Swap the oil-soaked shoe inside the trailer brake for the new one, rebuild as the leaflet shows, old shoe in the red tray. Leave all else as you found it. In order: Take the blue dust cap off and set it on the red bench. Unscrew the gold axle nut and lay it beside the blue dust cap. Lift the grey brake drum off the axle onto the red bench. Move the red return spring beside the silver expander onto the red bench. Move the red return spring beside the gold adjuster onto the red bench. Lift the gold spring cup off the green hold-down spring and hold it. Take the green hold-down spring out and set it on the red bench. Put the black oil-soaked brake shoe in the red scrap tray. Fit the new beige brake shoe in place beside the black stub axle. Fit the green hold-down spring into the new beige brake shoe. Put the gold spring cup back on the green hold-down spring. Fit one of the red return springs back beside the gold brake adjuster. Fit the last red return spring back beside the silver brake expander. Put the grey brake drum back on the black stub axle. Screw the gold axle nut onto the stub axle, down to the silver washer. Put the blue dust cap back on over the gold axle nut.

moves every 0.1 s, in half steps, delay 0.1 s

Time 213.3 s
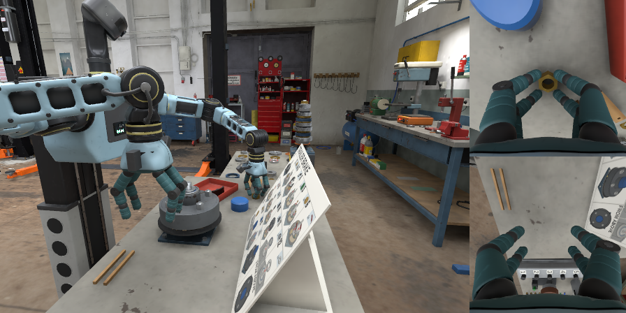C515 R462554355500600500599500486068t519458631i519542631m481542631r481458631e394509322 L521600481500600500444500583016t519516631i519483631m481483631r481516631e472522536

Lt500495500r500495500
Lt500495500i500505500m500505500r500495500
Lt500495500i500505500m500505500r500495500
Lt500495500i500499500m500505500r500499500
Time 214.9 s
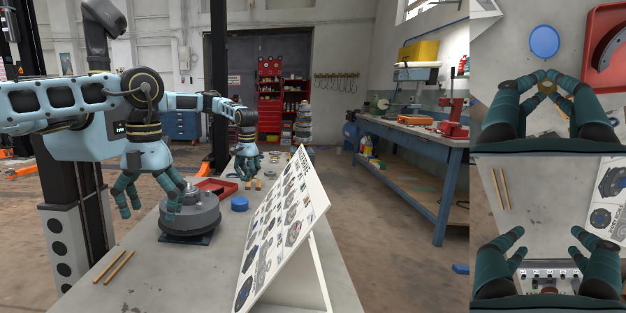C515 R462554355500600500599500486068t519458631i519542631m481542631r481458631e393508322 L510577469501600500418501557000t520505630i519490630m481492631r481508630e473513536

L407432403499416502500
L405436398499414502500
L403442397500414503500
L402446396499412502500
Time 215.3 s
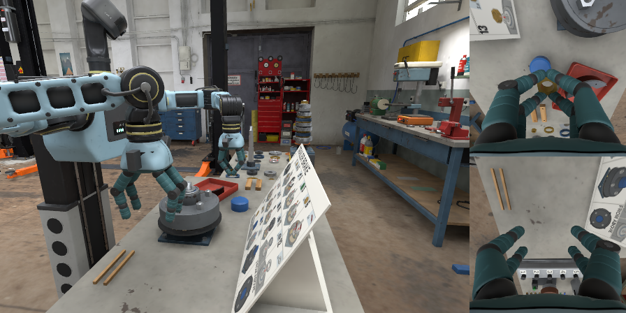C515 R462554355500600500599500486068t519458631i519542631m481542631r481458631e394508322 L496566453501600500401501516000t520505630i519490630m481492631r481508630e476509529

L402452396500412500500e515470409
L400456395500410500500
L400460395500410500500
L402468399499412502500
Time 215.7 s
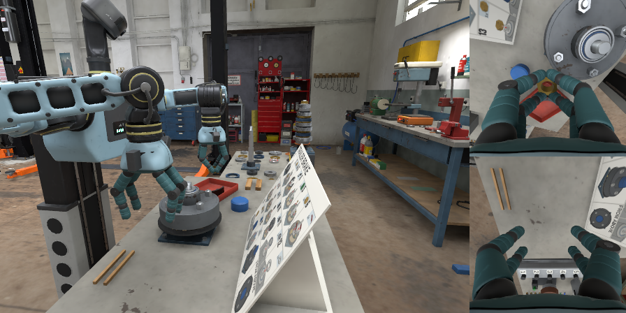C515 R462554354500600500599500486068t519458631i519542631m481542631r481458631e394508322 L481559437500600500405501470000t520505630i519490630m481492631r481508630e479505515

L408478407499418502500
L431496430497436500500
L454510455497458500500
L475514480
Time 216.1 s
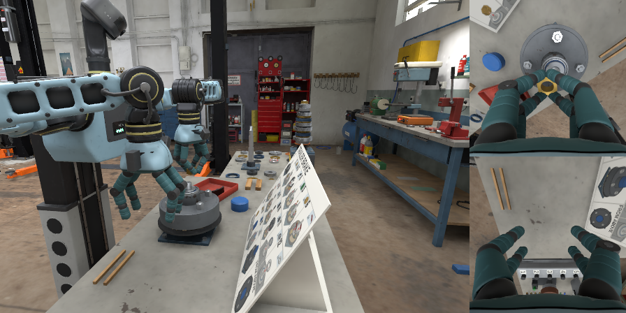C515 R462554354500600500599500486068t519458631i519542631m481542631r481458631e394508322 L468556423500600500425500434000t520505630i519490630m481492631r481508630e478502500

L489510494
hold
hold
hold
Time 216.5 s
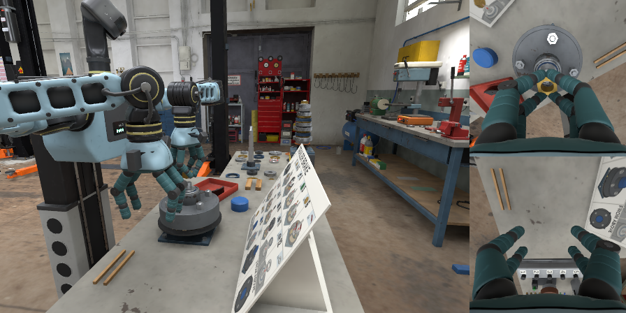C515 R462554355500600500599500486068t519458631i519542631m481542631r481458631e394508322 L467558421500600500429500429000t520505630i519490630m481492631r481508630e478502497

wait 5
L499510502
L499520502
L499528502
L497530503
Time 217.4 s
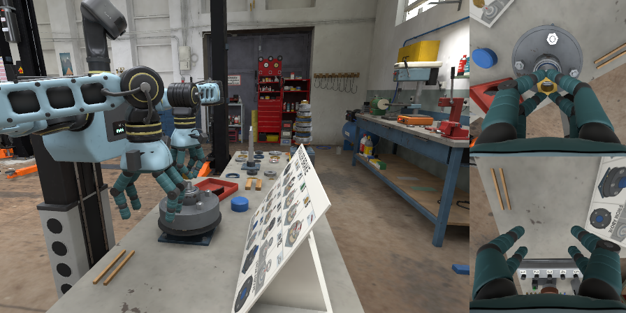C515 R462554354500600500599500486068t519458631i519542631m481542631r481458631e394508322 L467559421500600500429500430000t520505630i519490630m481492631r481508630e478503497

L497530503
L497528503
L499522502
hold
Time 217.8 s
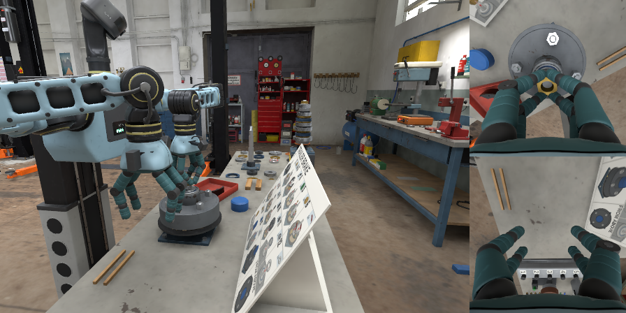C515 R462554355500600500599500486068t519458631i519542631m481542631r481458631e394508322 L467564421500600500429500430000t520505630i519490630m481492631r481508630e478505497

hold
hold
L500500503500546500500e500494500
L500500503500592500500
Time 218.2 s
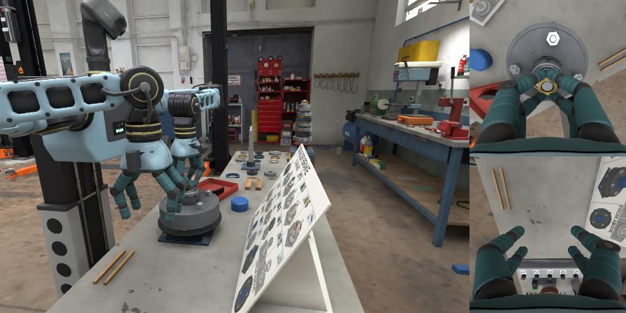C515 R462554355500600500599500486068t519458631i519542631m481542631r481458631e394508322 L467565421500600500429500430000t520505630i519490630m481492631r481508630e478506496

L500500503500632500500
L499500502498650499500
L500500500498656499500
L500500500498658499500e500504503
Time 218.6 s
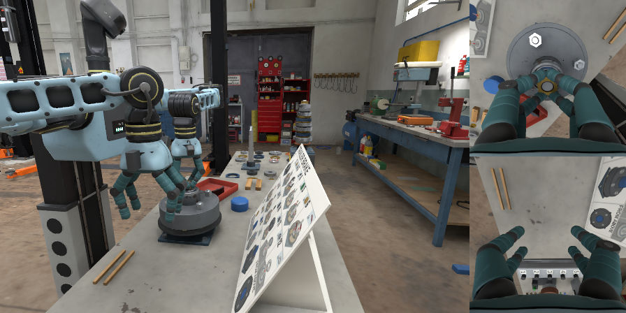C515 R462554354500600500599500486068t519458631i519542631m481542631r481458631e394508322 L467565421500600500403500478000t520505630i519490630m481492631r481508630e478506496

L500500500500658500500
L500500500500658500500
L500500500500658500500
L499500502500658500500e500502500
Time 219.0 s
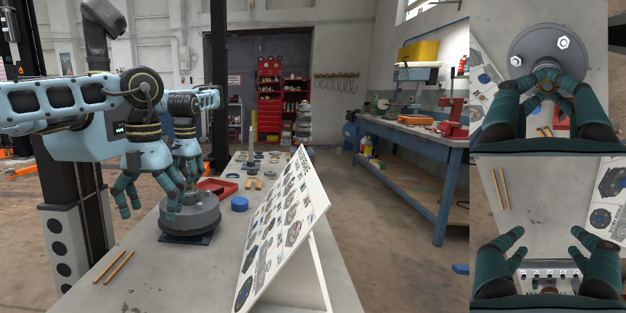C515 R462554355500600500599500486068t519458631i519542631m481542631r481458631e394508322 L467565421500600500418500558000t520505630i519491630m481493631r481508630e478507496

L499500502500658500500
L499500502500658500500
L499498502500658500500
L499498502500658500500e500504500
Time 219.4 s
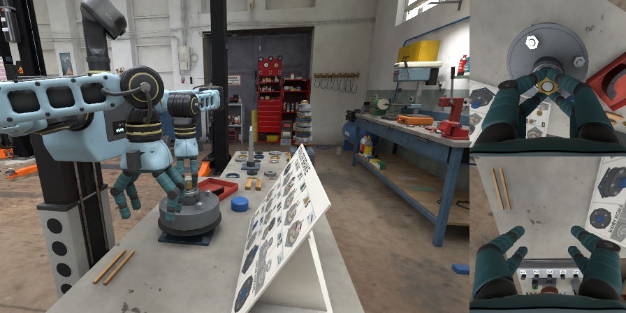C515 R462554355500600500599500486068t519458631i519542631m481542631r481458631e394508322 L467565421501600500489500599000t520505630i519491630m481493631r481509630e478508496

L499498502500658500500
L499498502500658500500
L499498502500658500500e500500500
L499498502500658500500
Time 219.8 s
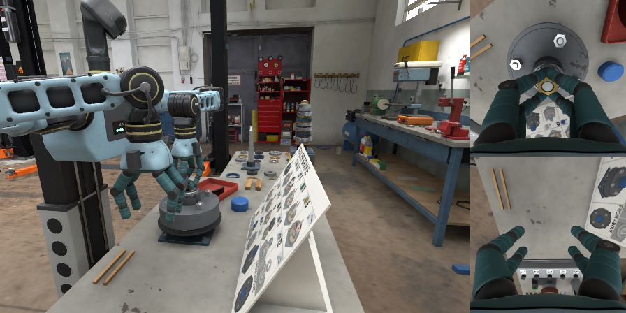C515 R462554354500600500599500486068t519458631i519542631m481542631r481458631e394508322 L467565421500600500567500574000t520505630i519490630m481493631r481509630e478508497

L499498502500658500500
L499498502500658500500
Re503502500 L499498502500658500500e500500497
L499498502501658498500
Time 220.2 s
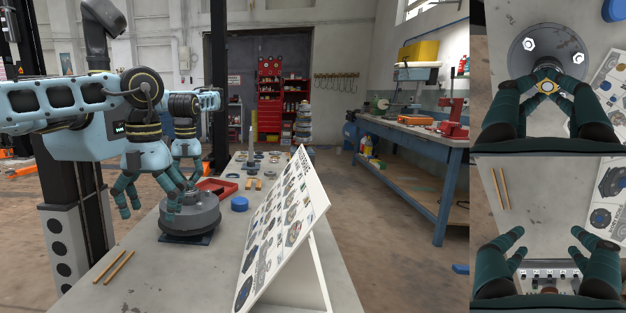C515 R462554354500600500599500486068t519458631i519542631m481542631r481458631e394508322 L467565421500600499600500500000t520505630i519490630m481493631r481508630e478509497

L499498502501658498500
L499498502500654500500t499490495m500518490
L499498502500634500500t499496497i500511495m500511494r500489495
L499498502500606500500t499507500i500499499m500497498r500502499e500498503
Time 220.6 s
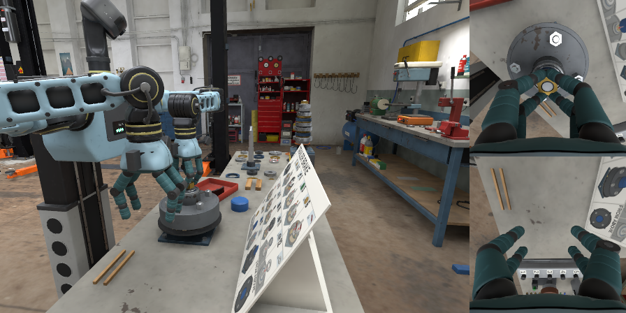C515 R462554354500600500599500486068t519458631i519542631m481542631r481458631e394508322 L467565421500600500567500425000t520505630i519490630m481493631r481508630e478509496

L499498502498568499500t499515501i500490501m500488500r500511501
L499498502498538499500t499515502i500489501m500487501r500513501
Lt499514501i500489501m500487501r500513501
Lt499506500i500494500m500490500r500506500
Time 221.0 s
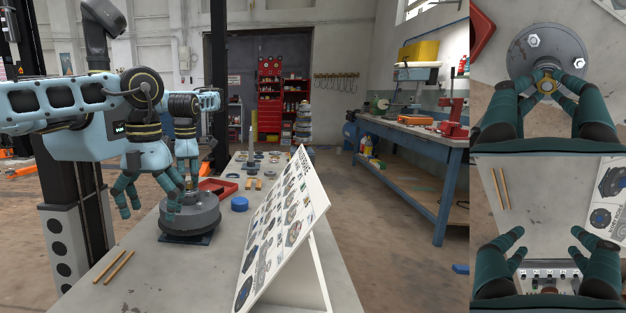C515 R462554354500600500599500486068t519458631i519542631m481542631r481458631e394508322 L467565420500600500526500403016t519516631i519484631m481485631r481516631e478509496

Lt499501500i500498500m500497500r500501500
Lt500498500m500501500
Li500501500
hold
L497500503500474500500
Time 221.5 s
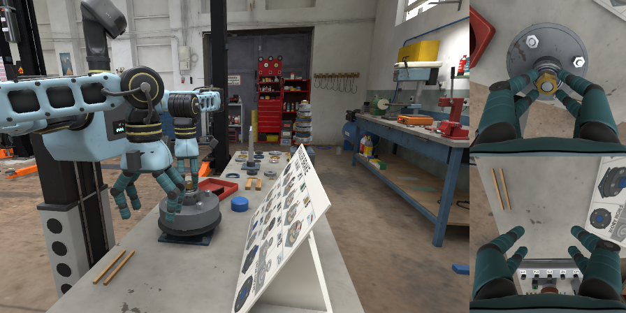C515 R462554354500600500599500486068t519458631i519542631m481542631r481458631e394508322 L467565421500600500523500403026t519521631i519479631m481478631r481521631e478509496

L497500503500430500500
L497498503500386500500e500500497
L499498502500360500500
Re502500501 L499498502500348500500e500494497
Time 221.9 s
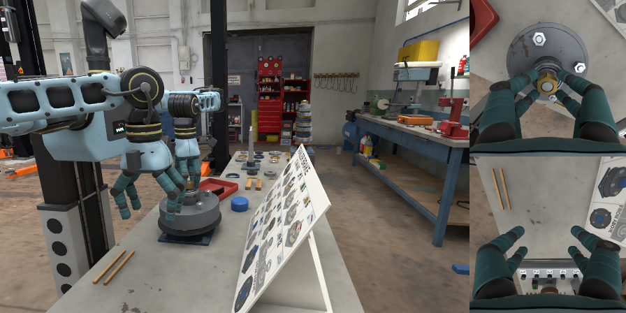C515 R462554354500600500599500486068t519458631i519542631m481542631r481458631e394508322 L467565421500600500549500413025t519521631i519479631m481479631r481521631e478509497

L499500502500346500500
L499500502500344500500
L497498503500344500500e500496503
L497498503500342500500
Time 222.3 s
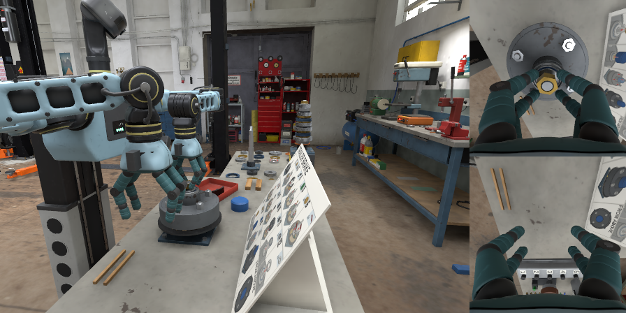C515 R462554354500600500599500486068t519458631i519542631m481542631r481458631e394508322 L467565421500600500597500475025t519521631i519479631m481479631r481521631e478509496

L499498504500342500500
L499500502500342500500e500496503
L499500502500344500500
L499500502500344500500
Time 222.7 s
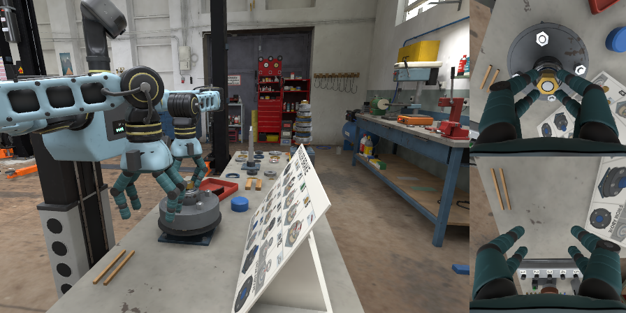C515 R462554354500600500599500486068t519458631i519542631m481542631r481458631e394508322 L467565421500600500583500556025t519521631i519479631m481479631r481521631e478508496

L499498502500344500500e500496503
L499498502500344500500
L497498503500342500500
L497500503500342500500e500494503
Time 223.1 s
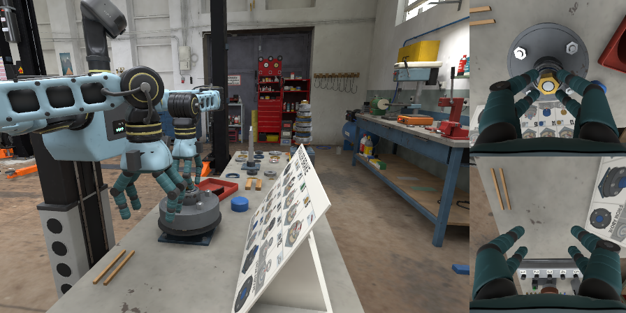C515 R462554354500600500599500486068t519458631i519542631m481542631r481458631e394508322 L467565421500600500515500599025t519521631i519479631m481479631r481521631e478508496

L497500503498342499500
L500500503498344499500
L497498503500344500500e498492499
Re503506500 L497498503500344500500
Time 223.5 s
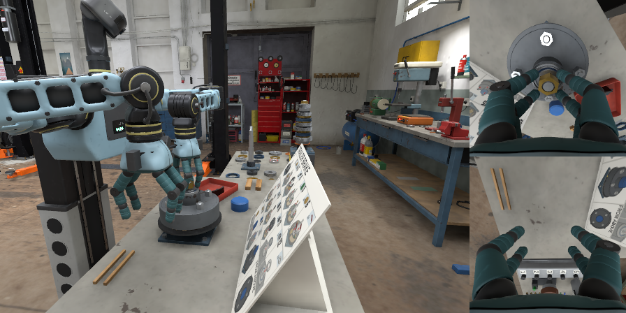C515 R462554354500600500599500486068t519458631i519542631m481542631r481458631e394507322 L467565421500600500436500577025t519521631i519479631m481479631r481521631e478507496

L497498503500344500500
L499498502498342499500
L499500502498342499500
L497500503500356500500t500495500i500505500m500505500r500495500
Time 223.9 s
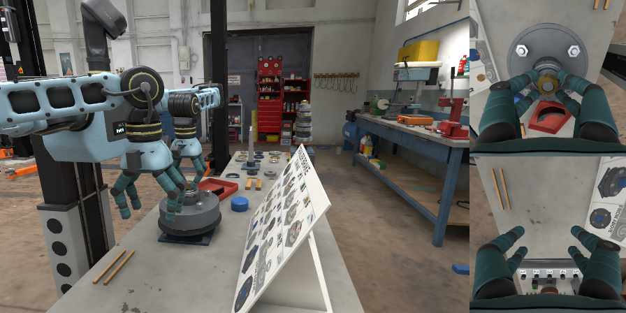C515 R462554354500600500599500486068t519458631i519542631m481542631r481458631e394508322 L467565421500600500400500504025t519521631i519479631m481479631r481521631e478505496

L497500503500378500500
L497500503500412500500t500495500i500505500m500505500r500495500
L499500502500448500500t500495500i500505500m500505500r500495500
L499500502500500500500t500495500i500505500m500502500r500495500
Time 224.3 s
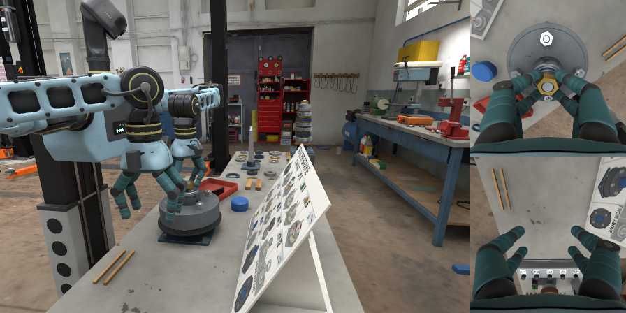C515 R462554354500600500599500486068t519458631i519542631m481542631r481458631e394508322 L467565421500600500421500439017t519516631i519483631m481483631r481516631e478505496

L499500502500560500500t500495500i500505500m500500499r500495500
L499500502500610500500t500495500i500505500m500499500r500495500
L499500502498640499500t500495500i500505500r500500499e500504497
L500500503498652499500t500494500i500500499r500501500
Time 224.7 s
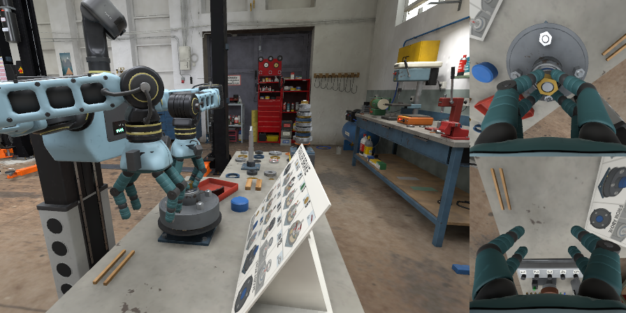C515 R462554354500600500599500486068t519458631i519542631m481542631r481458631e394508322 L467565421500600500412500452007t519511631i519488631m481483631r481513632e478506496

L500500503498656499500t500494500
L499500504500658500500t500495497i500509496m500508497r500490496
L499500504500658500500t499492495i500517493m500515494r500481493e500502500
L501500506500656500500t499490493i500522490m500520491r500476489
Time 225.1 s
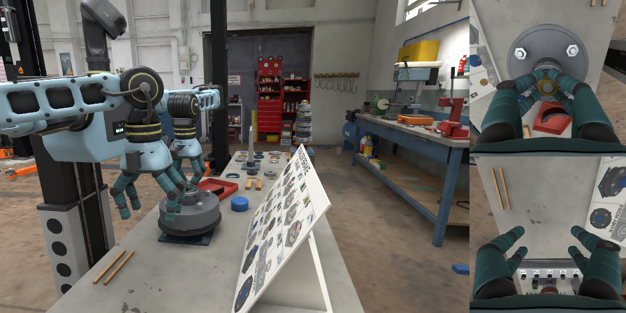C515 R462554354500600500599500486068t519458631i519542631m481542631r481458631e394508322 L467565420500600500405500531002t519506632i519488631m481484631r481515632e478507496

L501498506500656500500
L499498504500656500500
L501498506500658500500i500518491
L502498504500658500500e500500500
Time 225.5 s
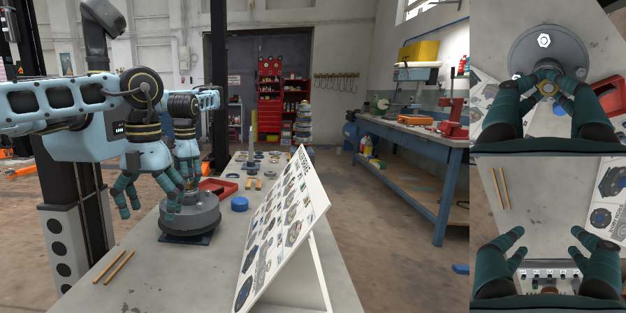C515 R462554354500600500599500486068t519458631i519542631m481542631r481458631e394508322 L466566420500600500460500591000t519503629i519491630m481486630r481514631e478508496

L502498504500658500500
L502498504500656500500
L503498503500656500500
L503498503498656499500
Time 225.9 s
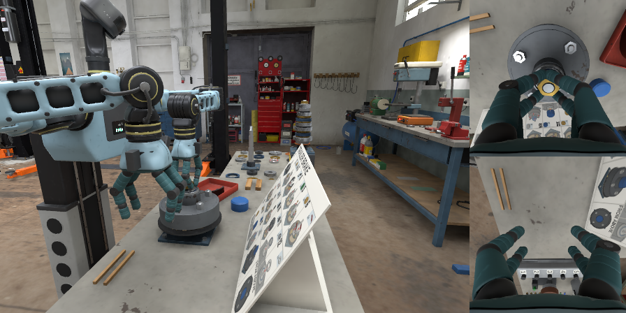C515 R462554355500600500599500486068t519458631i519542631m481542631r481458631e394508322 L466566421500600500541500591000t519503629i519491630m481486630r481514631e478508496

Re500502500 L503498503498658499500e500498497
L503498500498658499500
L503498500500658500500
L503498500500656500500
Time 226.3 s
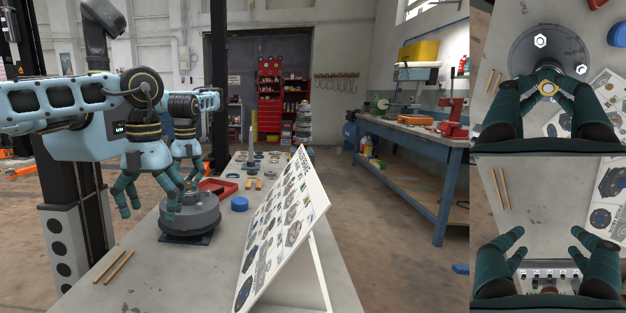C515 R462554355500600500599500486068t519458631i519542631m481542631r481458631e394508322 L466566421500600500595500530000t519503628i519491630m481486630r481513631e478509497

L501496498498656499500e500498500
L501496498498656499500
L500496497498656499500
L500496497498644499500t500495497i500516492m500515493r500480491
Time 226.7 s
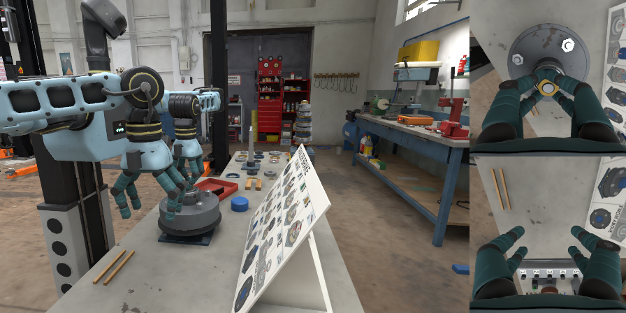C515 R462554355500600500599500486068t519458631i519542631m481542631r481458631e394508322 L467566421500600500586500450000t519503628i519491630m481486630r481513631e478509497

L498496499498622499500t500504500i500505497m500507497r500491496
L498496499500588500500t499514502i500493500m500497500r500503499
L497496497500552500500t499517503i500489501m500494501r500507500
L496498499500526500500t499517503i500488501m500494501r500507500
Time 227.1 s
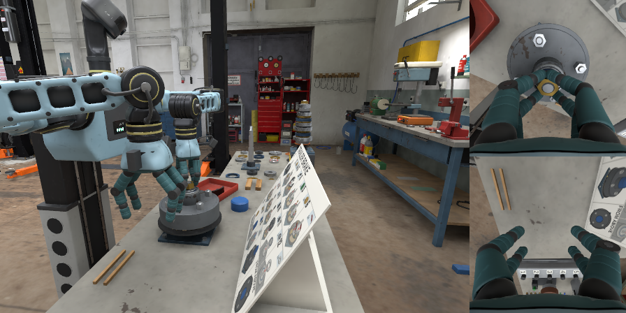C515 R462554355500600500599500486068t519458631i519542631m481542631r481458631e393508322 L467566421500600500534500406001t519507628i519489630m481485630r481514631e478510497

L496498502t500512502i500490501m500494501r500506500
Lt500503500i500496500m500497500r500503500
Lt500499500m500499500r500501500
Li500502500m500501500
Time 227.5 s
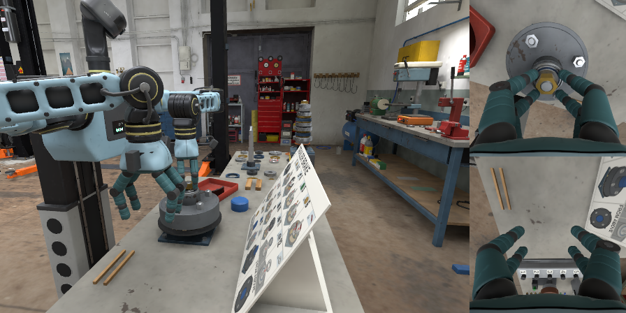C515 R462554354500600500599500486068t519458631i519542631m481542631r481458631e393508322 L467565420500600500523500403030t518524632i519478631m481479631r481521631e478510496

L499500502500472500500t500498500
L499500502500426500500e498492499
L499500502500380500500
L497498503500352500500
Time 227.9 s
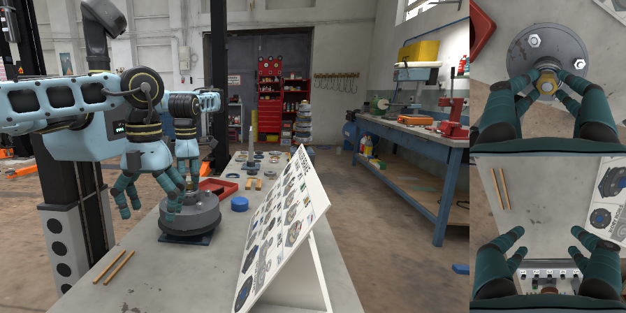C515 R462554354500600500599500486068t519458631i519542631m481542631r481458631e394508322 L467566421500600500535500406025t518521631i519479631m481479631r481521631e478510496

L497498503500340500500
L497498503500336500500
L499498502500336500500e500496500
L499498502500336500500
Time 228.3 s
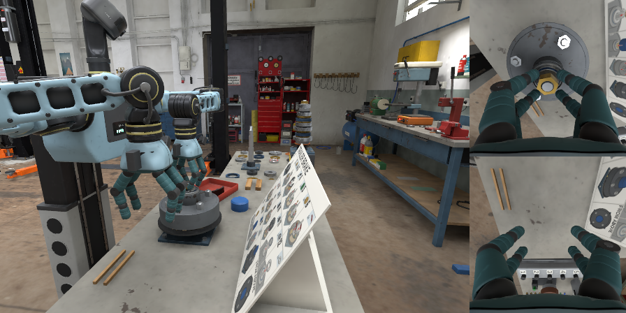C515 R462554355500600500599500486068t519458631i519542631m481542631r481458631e394509322 L467566421500600500592500460025t518521631i519480631m481480631r481521631e478509497

L499500502500334500500
L499500502500334500500e500494500
L497500503500334500500
L497498503500334500500
